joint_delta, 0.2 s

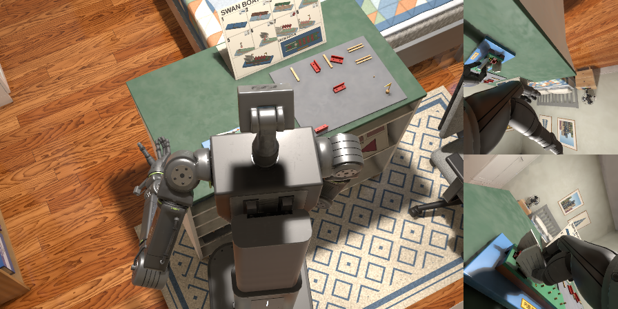R joints 3 2 -65 88 -54 -67 62, 378 77 84, 39 -17 -90, 91 24 35, 1, tips 13 31 104, 20 44 106, 6 46 105, -9 36 47, -18 35 43. L joints -51 23 10 125 -102 -5 -14, 340 347 229, 88 38 28, -46 52 72, 81, tips 13 10 103, 18 -89 104, 3 -90 105, -11 -90 102, -24 -88 86. Torso joints 915. Base. Camera -546 105 1866, 45 -2 -90, -9 -100 -3

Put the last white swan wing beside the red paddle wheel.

R499502500498499503504499t502512496i498492497m499495497r500499500l500500500 Lt500500500i500500500m500500500l500500500 B500500500
